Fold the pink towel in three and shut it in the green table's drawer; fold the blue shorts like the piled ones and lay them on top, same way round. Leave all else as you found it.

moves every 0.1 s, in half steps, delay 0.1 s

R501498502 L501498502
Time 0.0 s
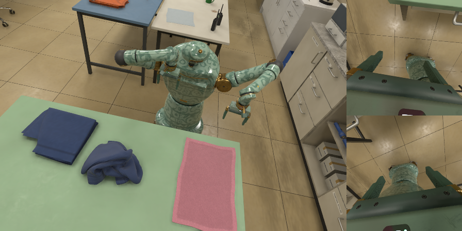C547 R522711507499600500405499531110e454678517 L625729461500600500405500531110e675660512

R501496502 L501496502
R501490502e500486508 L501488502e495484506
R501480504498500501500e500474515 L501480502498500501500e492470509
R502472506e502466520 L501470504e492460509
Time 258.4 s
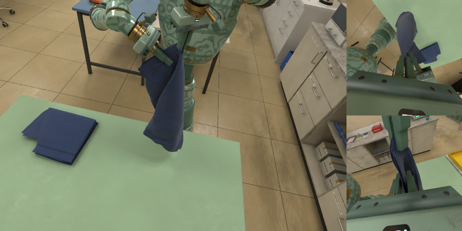C547 R514603411584550479476501403014e440605481 L519587408489598518415500448004e582548440

R493508504
R493508504
R493508504
R493506504
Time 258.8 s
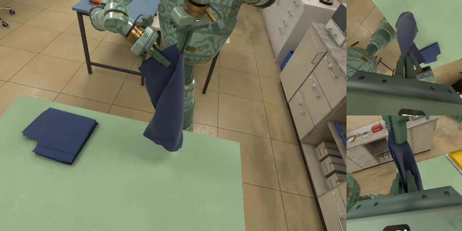C547 R513605411584550479476501403014e439606483 L519587408489598518415500448004e582548440

R493506504
R493508504
R493510504
R493508504
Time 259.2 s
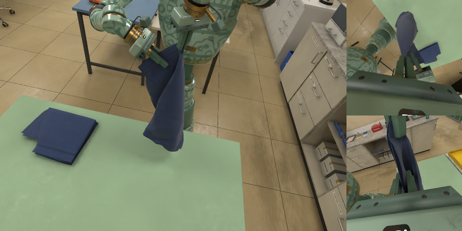C547 R511606412584550479476500403014e438607484 L519587408489598518415500448004e582548440

R493508504
R495508504
R494508502
R492506502
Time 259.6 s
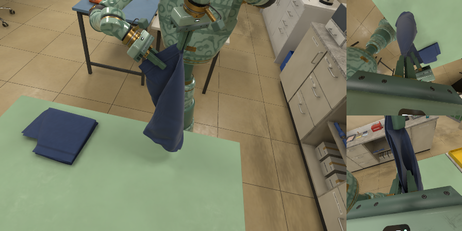C547 R509608412584550479476500403014e437608485 L519587408489598518415500448004e582548440

R493506504
R493508504
R493508504
R495506504
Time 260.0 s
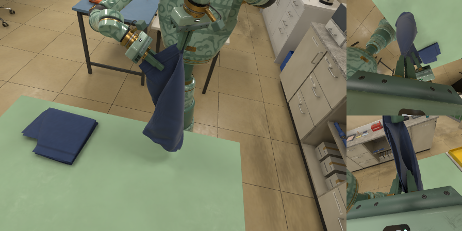C547 R508610413584550479476501403014e437608487 L519587408489598518415500448004e582548440

hold
hold
hold
hold
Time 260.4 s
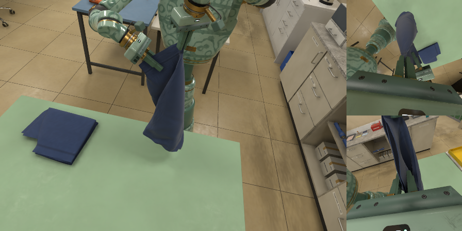C547 R507611413584550479476500403014e437609487 L519587408489598518415500448004e582548440

hold
hold
hold
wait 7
L501498504502492501500
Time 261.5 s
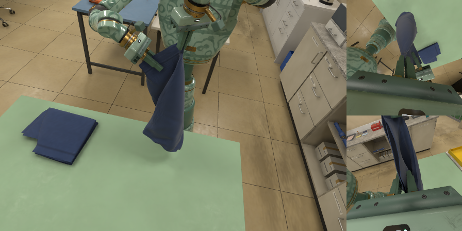C547 R507611413584550479476501403014e437609487 L519587408489598518415500448004e582548440

L501498504503484503500e517510493
L501498502504480505500
R501500502 L501498502504480507500
L501498504504480505500
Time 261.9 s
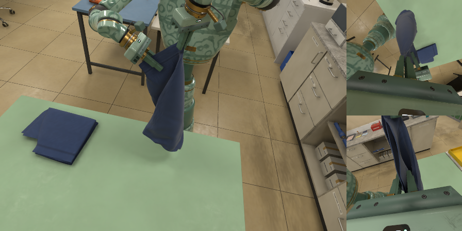C547 R507611413584550479476500403014e437609487 L519587408485597518420499440004e585550439

L501498504504480505500
L501496502504478505500
L501498502504478505500
L501498502504480505500
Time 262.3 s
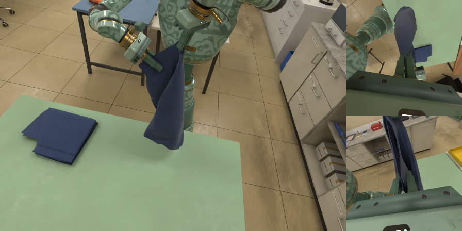C547 R507611413584550479476500403014e436609487 L519587409479596518430498428004e590550438

L501498504504480505500
L501498504504478505500
L501498502504478505500
L502498501504480507500
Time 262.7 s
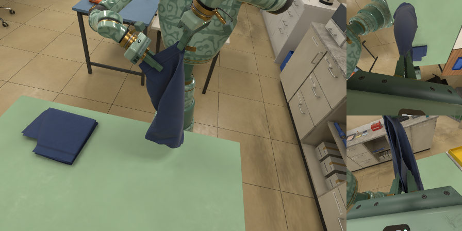C547 R507611413584550479476501403014e436609487 L519587409473595517443498418004e595550437

L502498501504480507500
L501496502504480505500
L501498504504480505500
L501498504504480505500
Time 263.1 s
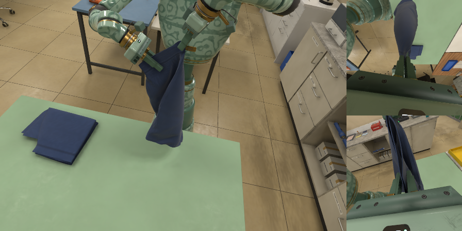C547 R507611413584550479476501403014e436609487 L519587409466593515456498410004e599550436

L501498502504478505500
L501496502504478505500
L501496502504480505500e519494501
hold
